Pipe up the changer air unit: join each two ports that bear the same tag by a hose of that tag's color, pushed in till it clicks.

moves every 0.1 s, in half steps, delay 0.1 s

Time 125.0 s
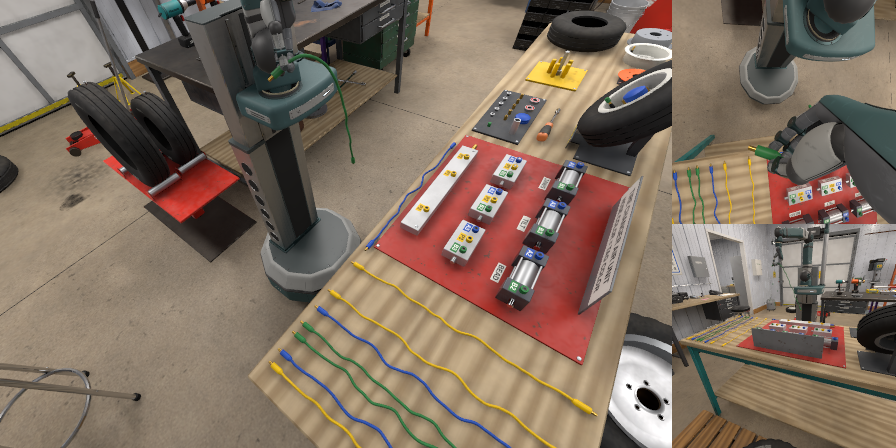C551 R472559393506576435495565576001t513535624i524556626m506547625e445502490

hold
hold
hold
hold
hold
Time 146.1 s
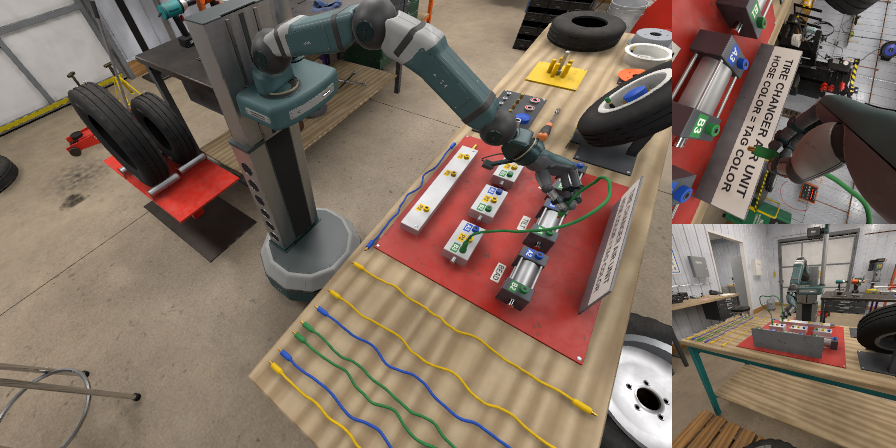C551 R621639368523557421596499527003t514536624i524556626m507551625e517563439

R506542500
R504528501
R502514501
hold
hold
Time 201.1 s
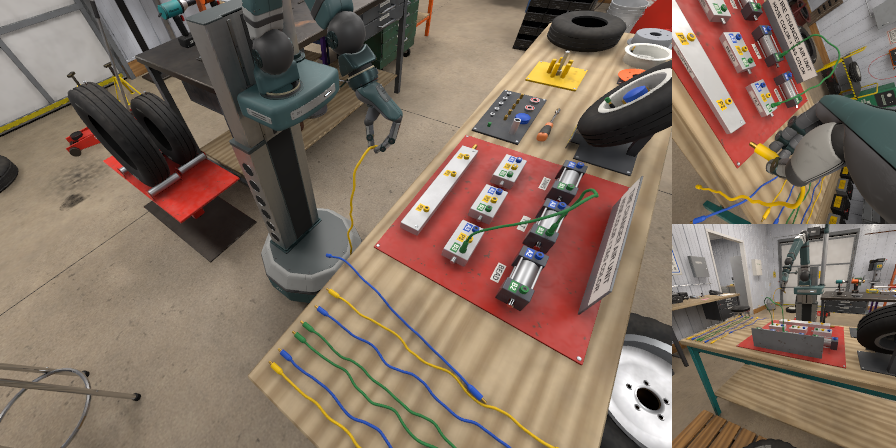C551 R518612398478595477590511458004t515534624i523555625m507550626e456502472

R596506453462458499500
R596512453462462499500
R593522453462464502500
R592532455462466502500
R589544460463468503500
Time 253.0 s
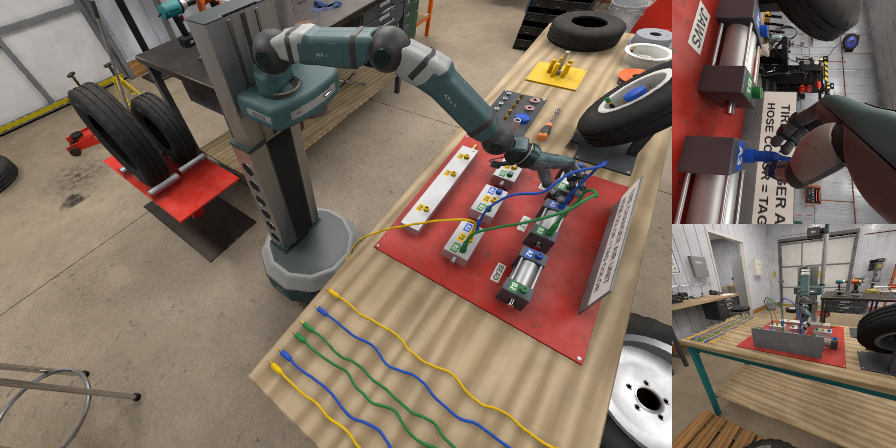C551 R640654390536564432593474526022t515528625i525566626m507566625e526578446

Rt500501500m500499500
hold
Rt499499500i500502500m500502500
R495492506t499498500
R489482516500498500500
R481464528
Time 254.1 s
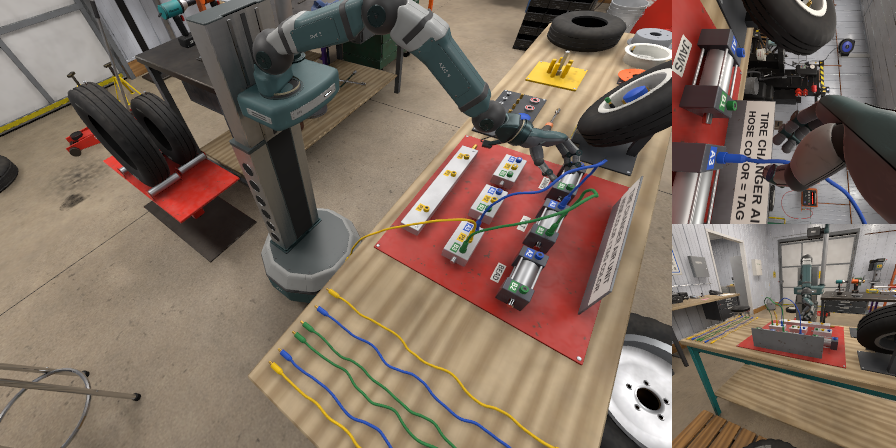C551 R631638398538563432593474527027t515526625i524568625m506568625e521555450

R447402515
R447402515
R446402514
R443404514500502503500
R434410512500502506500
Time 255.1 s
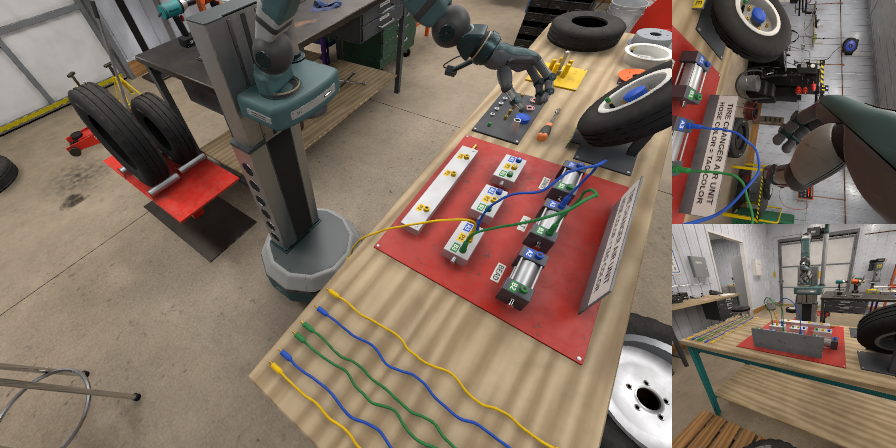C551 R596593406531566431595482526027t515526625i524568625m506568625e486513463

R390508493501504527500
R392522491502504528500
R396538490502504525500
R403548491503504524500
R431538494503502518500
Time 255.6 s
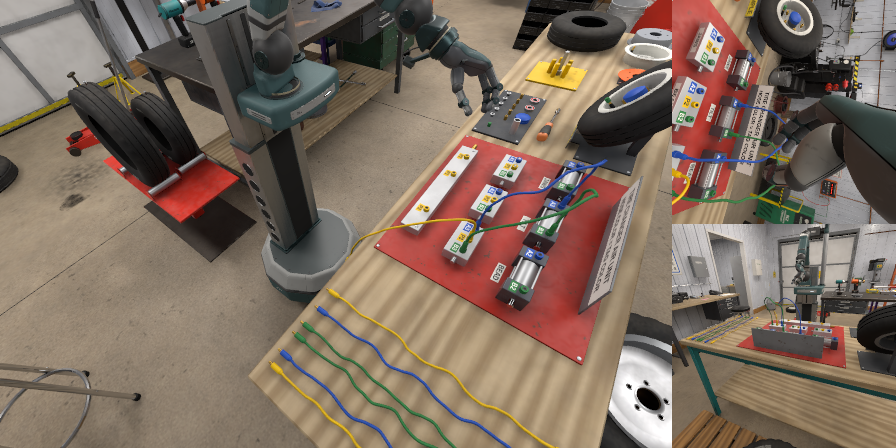C551 R568596405514571431597503523027t515526625i524568625m506568625e471506469

R468518494
hold
hold
hold
hold
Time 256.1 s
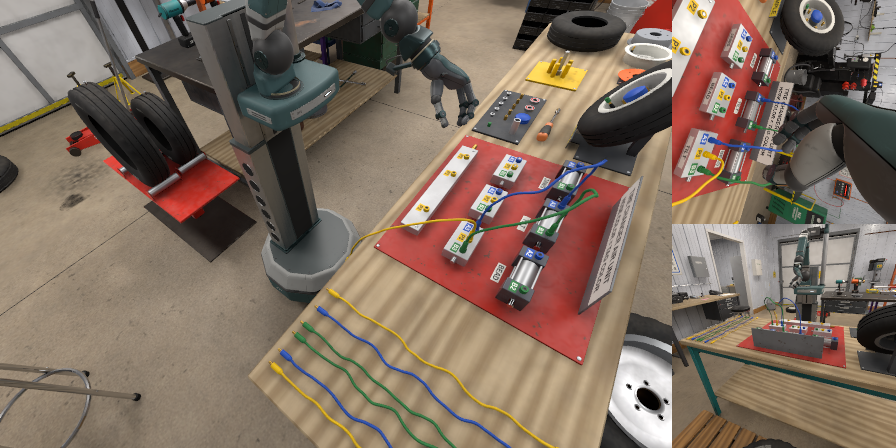C551 R559601404508573432597510522027t515526625i524568625m506568625e468505469

R467530498502502507500
R434562497503502515500
R419576496503504518500
R419576496506504518500
R420578495506504518500
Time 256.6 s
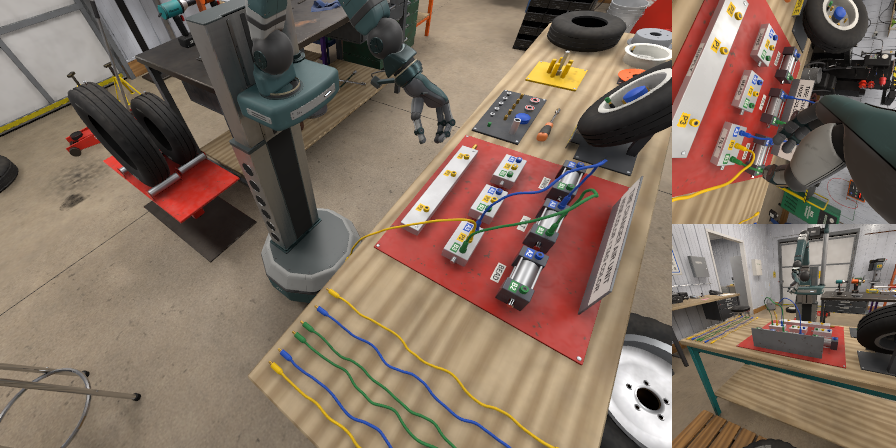C551 R546614404499574433596520520027t515526625i524568625m506568625e468505468

R421578493506504518500
R420578495506506518500
R420576495507506516500
R420576495507506516500
R420576492507508516500
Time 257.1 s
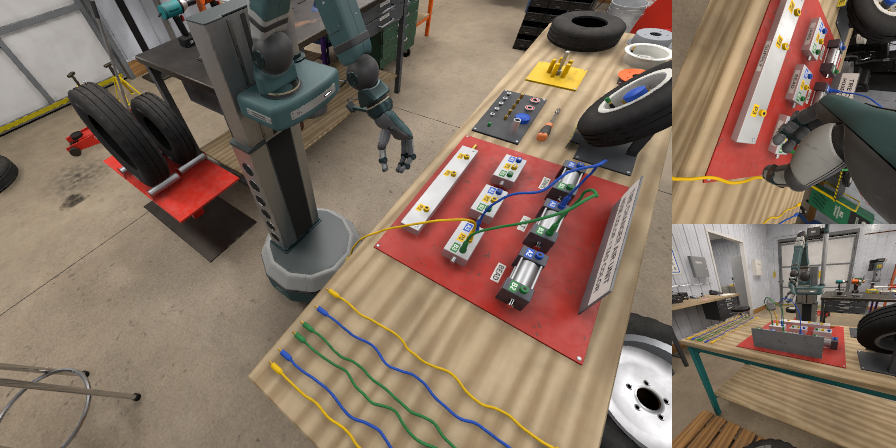C551 R525634403484577438593533517027t515526625i524568625m506568625e472508461

R420578492508508515500
R420580495508508515500
R427582496507508511500
R434588494502508507500
R446590496496506502500
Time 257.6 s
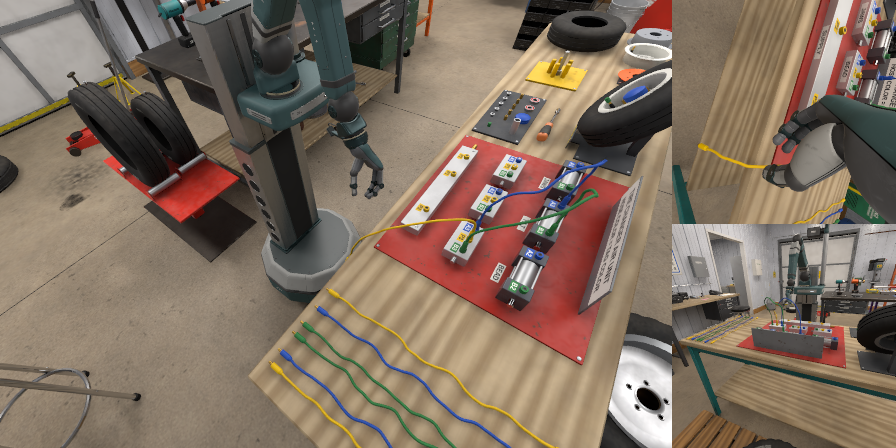C551 R505656402471578444589543513027t515526625i524568625m506568625e478515447

R459590499490504497500
R473590501485504490500
R483590501482502487500
R492592501479500485500
R496590502477500483500
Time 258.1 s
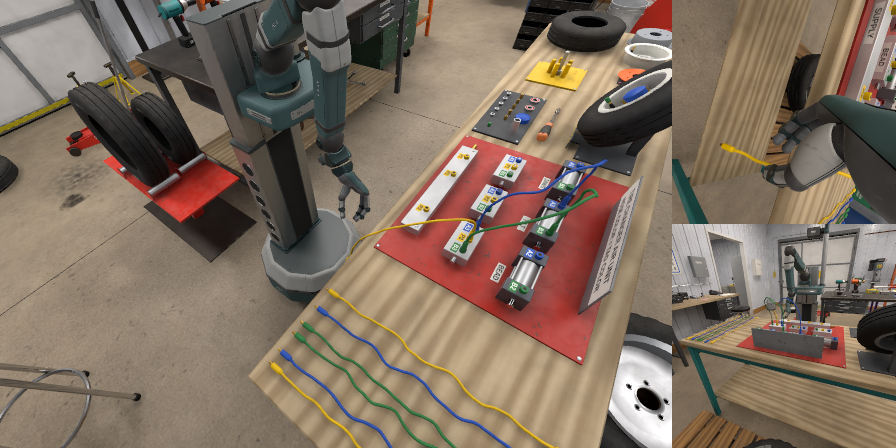C551 R496680402473572436592539505027t515526625i524568625m506568625e489537425

R497586503477500483500
R500576503479500485500
R500558503484498489500
R500538503488498492500
R500518503
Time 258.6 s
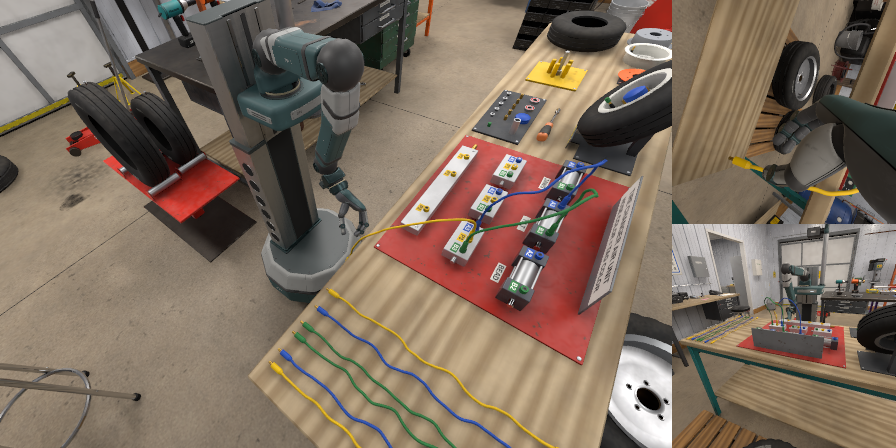C551 R496699402482563425596527499027t515526625i524568625m506568625e497570413

R502506501
hold
hold
R499510492497500500500
R498524480494502500500
R495536469492502501500
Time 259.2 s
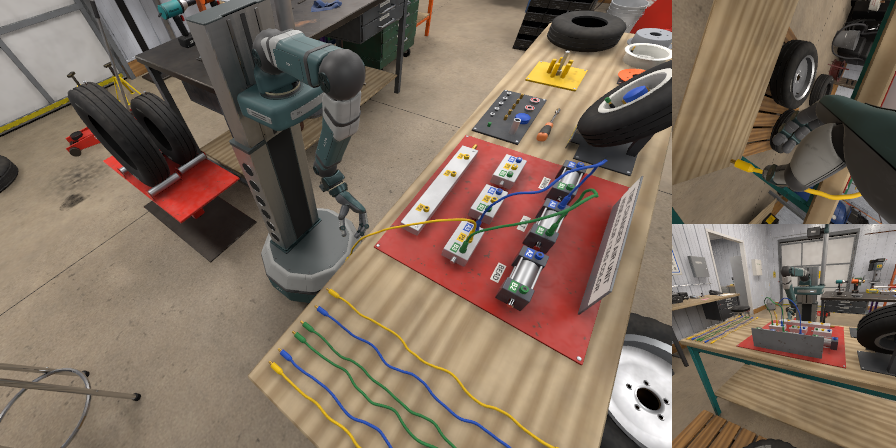C551 R496701401482561423596526499027t515526625i524568625m506568625e497576413

R494544464489502501500
R493542462492502501500
R494534461492504501500
R496520465494504500500
R496508470500504500500
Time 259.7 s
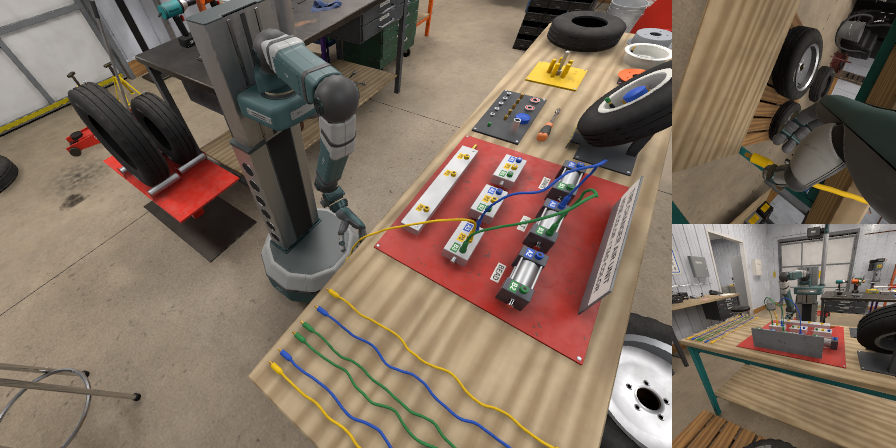C551 R495711392480555419596527495027t515526625i524568625m506568625e493587409

R498502477500504500500
R499500483
R499500492500502500500
hold
hold
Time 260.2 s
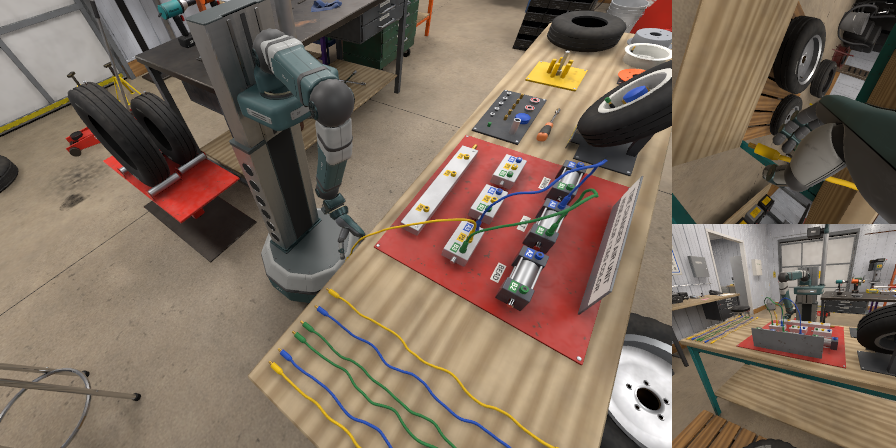C551 R494712386478554419596527492027t515526625i524568625m506568625e491587408

Rt500506500i500496500m500495500
hold
Rt500506500i500496500m500495500
Rt500505500i500495500m500495500
Rt500505500m500495500
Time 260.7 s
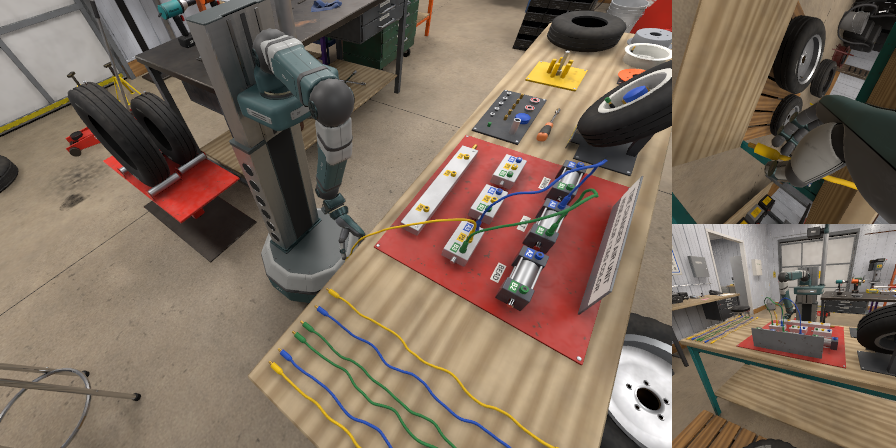C551 R494712386478554419596527491016t515532625i524564625m506563625e491587408

Rt500505500i500495500m500495500
Rt500505500i500495500m500495500
Rt500503500i500497500m500495500
Rt500500499i500501500m500495500
Rt500500499m500495500
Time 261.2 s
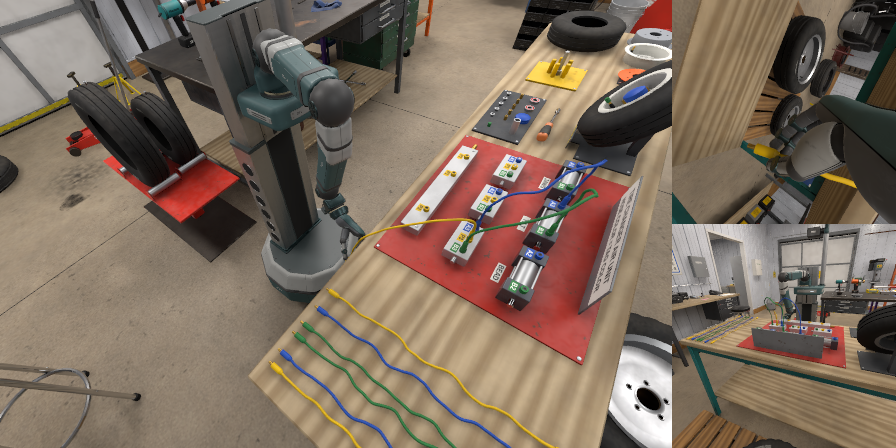C551 R494712386478554419596527491007t515536625i524559626m506555626e491587408

Rm500494499
Rm500494500
Ri500498500m500499500
Rt501506499i499496499m500498499
Rt501509498i499495499m500498498
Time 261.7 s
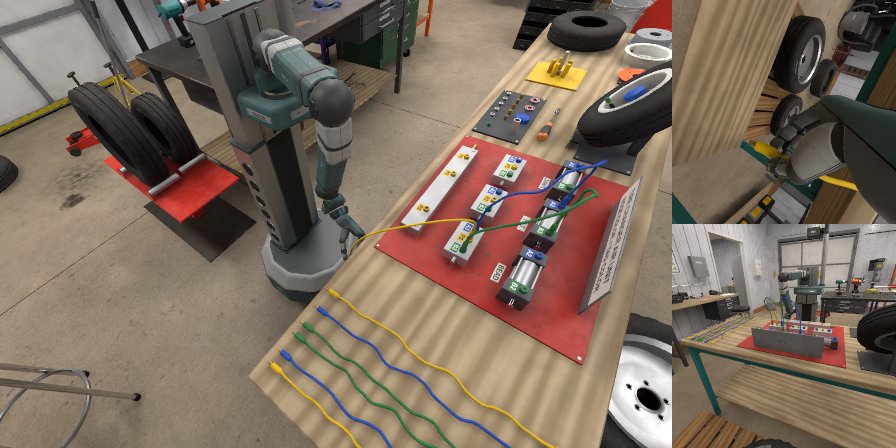C551 R494712386478554419596527491005t515535624i524560626m506550626e491587408

hold
Ri499495499
Rt501507498m499497499
Rt501508498
Ri499494498
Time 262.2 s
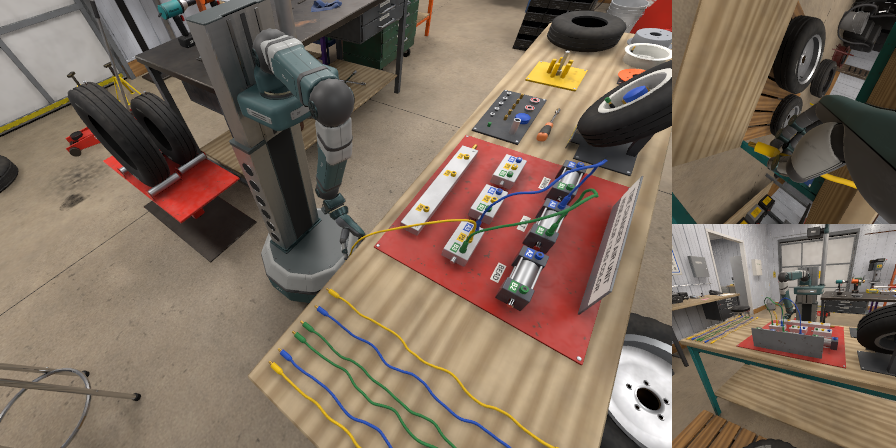C551 R494712386478554419596527491001t515537624i524559626m506549625e491587408

Rm500497498
Rt502509497m500496498
hold
R500496500t502511496i499493498m499496498
R500476500503500503500t502513496i499492498m499495498
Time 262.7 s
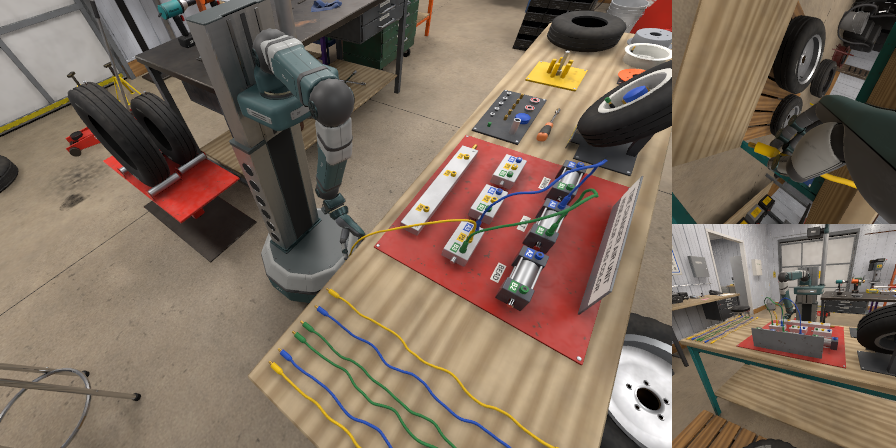C551 R494712386478554419596527491001t514538624i524559626m506548625e491587408

R500450500509500505500t502514495i499492497m499495497
R499420502512500508500
R497398500516500509500t503515495i498491497m500495497
R497390500518502510500t503516495i498490497
R496388499518502510500t503517493i498489496m500494497
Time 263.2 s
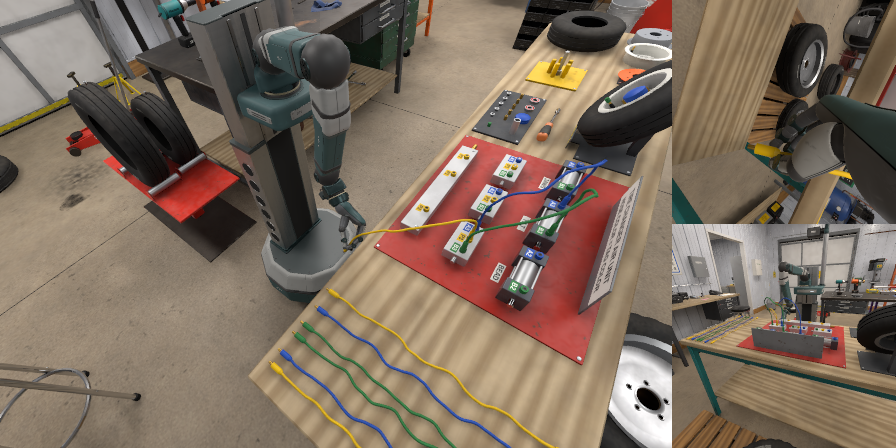C551 R494694387475561425594533495000t514539624i524559626m506546624e490567410

R496388499516500509500t504519492i498488495m499493496
R497388500516500509500t504520492i497487495m499492496
R503390503516500509500i497488496
R513392506515498507500
R531400513509494502500
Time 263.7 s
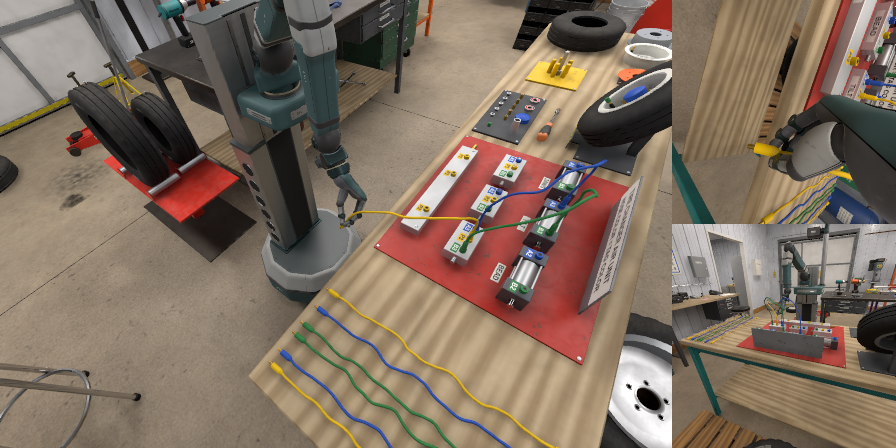C551 R494665388469569434591541500000t516541623i524557625m507546624e480530427

R546408521504492498500i499493497
R563424528501490493500
R578438535498488487500
R587450540495486485500
R591458541493486481500
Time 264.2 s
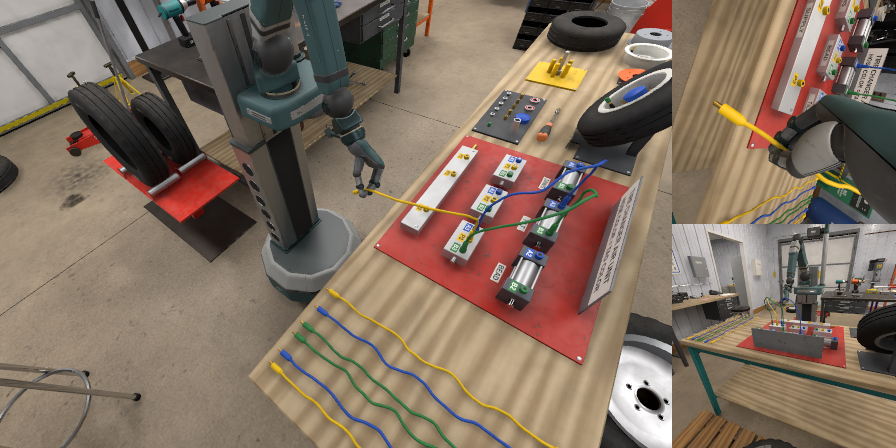C551 R509644395479571433593536509000t518545623i524552624m507545623e474513448

R592462540494486479500
R595466539493486478500
R599476532492486475500
R602488522489488472500
R596516498486492470500
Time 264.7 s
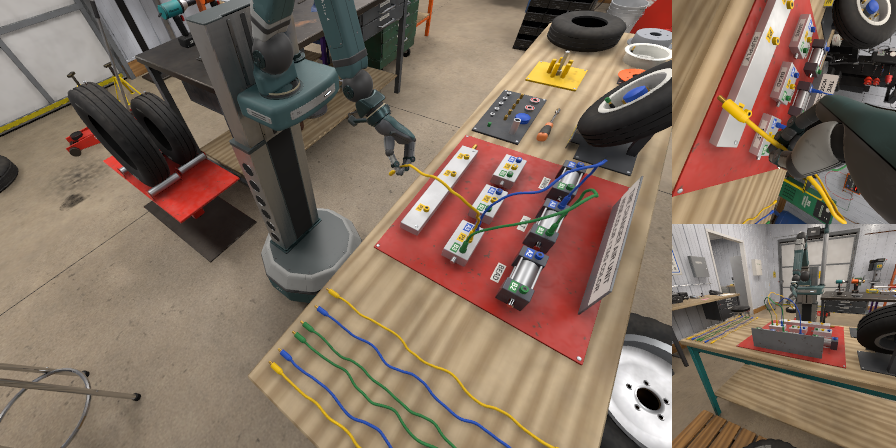C551 R535635404501568427597518518000t518545623i524552624m507545623e478511457

R586542476482496469500
R564564471482498474500
R544570477487498481500
R520566488492500488500
R507558498
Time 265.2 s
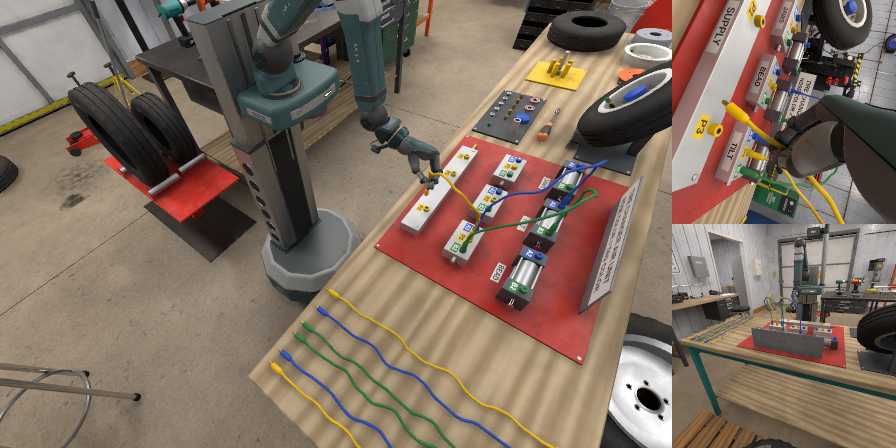C551 R552647398517556419598499520000t518545622i524553624m507544623e497527446

R502544501t499512495i498495498m498495498
R500530500t499510496m499496498
Rt499504499i499498500m500499500
R500504500
hold
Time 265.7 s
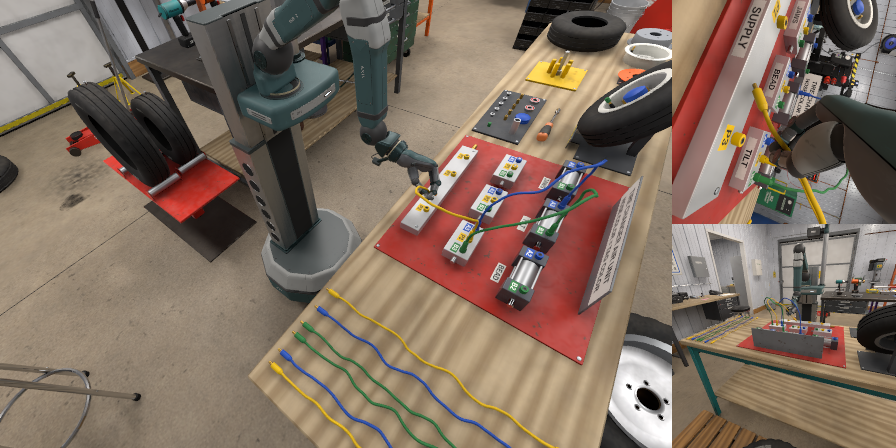C551 R553656398518555419598498520000t517544623i523554625m506544623e504537441

hold
hold
Rt499506498i499496498
hold
R497498500
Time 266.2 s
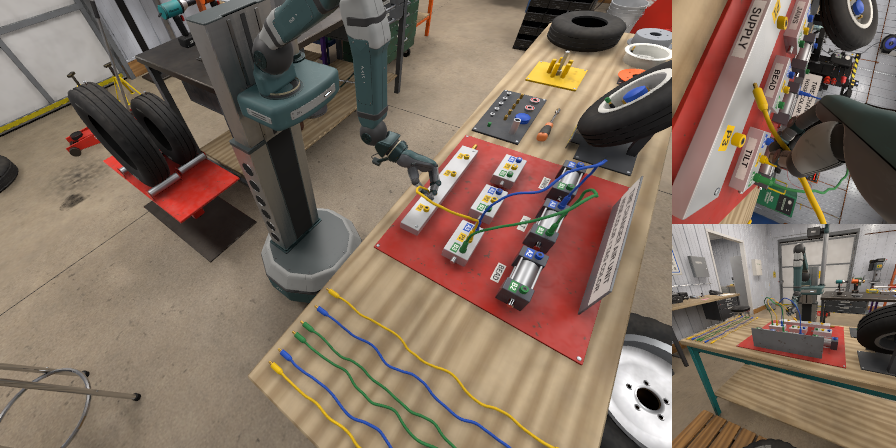C551 R553656398518555419598498520000t517544623i523554625m506544624e504537441

R485482503m499498499
R468466504500504503500
R445452506506506508500
R425450504511510515500t499505498
R412466501519514524500t499506498
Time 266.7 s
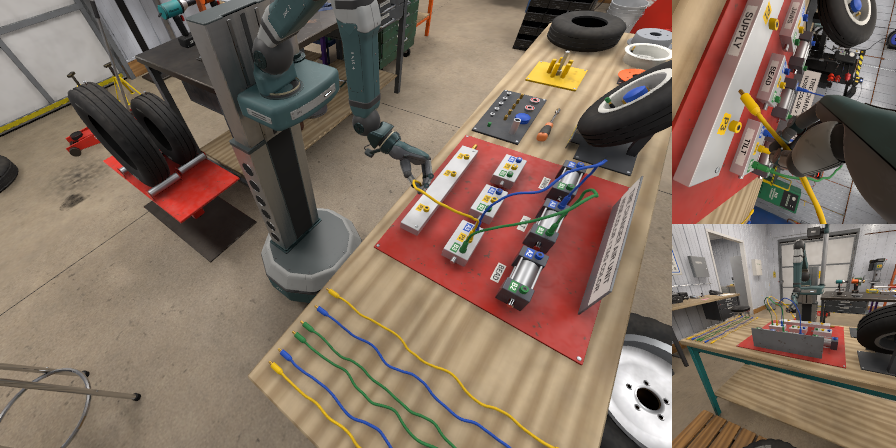C551 R544649399513558420599502517000t517545623i523554625m505544624e499530443

R405486497528516532500t499508497i499495499m500497499
R403500496533518536500t500510496i499494498m500496498
R403510496534518534500t500512495i499493497m500495497
R406528499531518532500t500514494i498491497m499495497
R413546500528516526500t500516492i498491496m499494496
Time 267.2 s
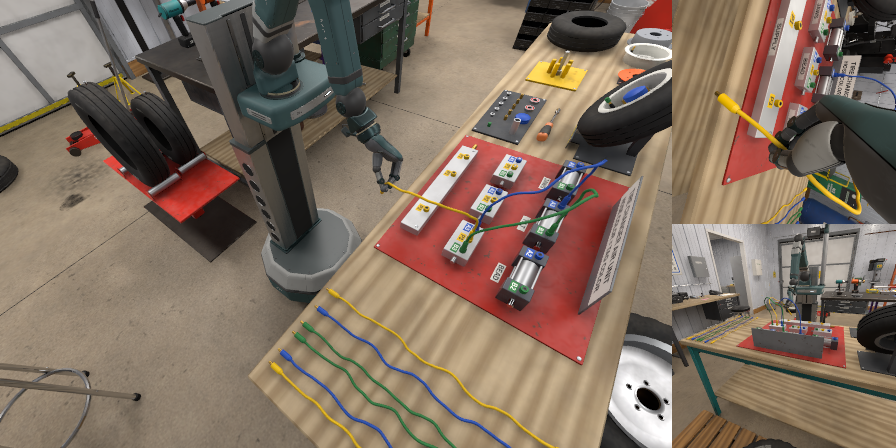C551 R519648400484576437596526507000t518545623i524554625m507543623e481515449

R432560502520514517500t500516493
R452564504512510510500t501512495i498492497m501497498
R468554504506506505500t500505498i499495498m501500500
R479538503503504503500t500502499i499497499m501501501
R487520502t499495501i500501500m501508502
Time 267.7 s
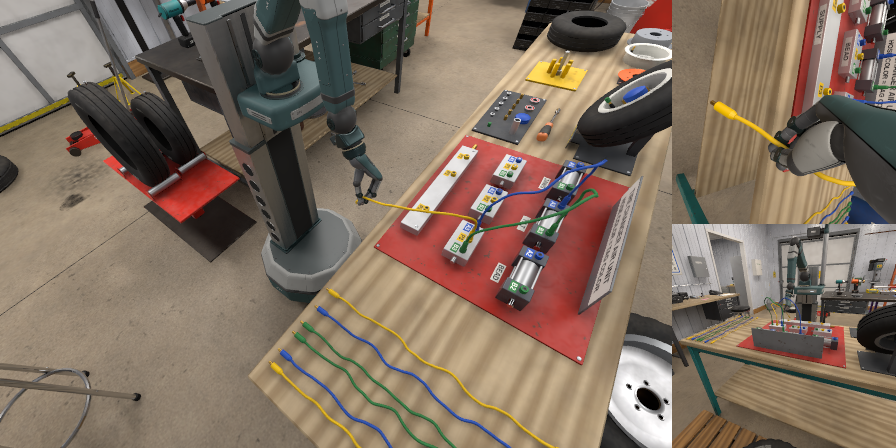C551 R505662402470581449593536502000t517548622i524554625m505542623e482521440

Rt498484502i500510500m501520503
Rt498476502i501516500m501528503
Rt498477502i500515500m501521502
Rm500513500
hold
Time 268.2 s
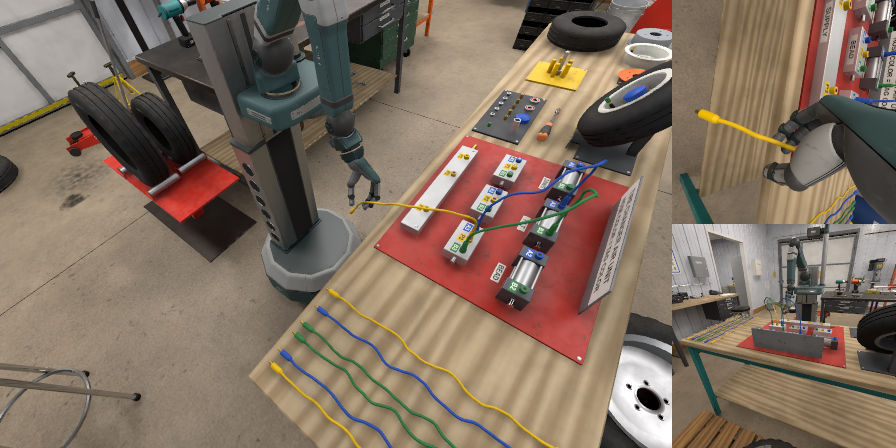C551 R504664402469581450593536501028t515525624i525570625m507567625e483523438

hold
hold
hold
hold
hold
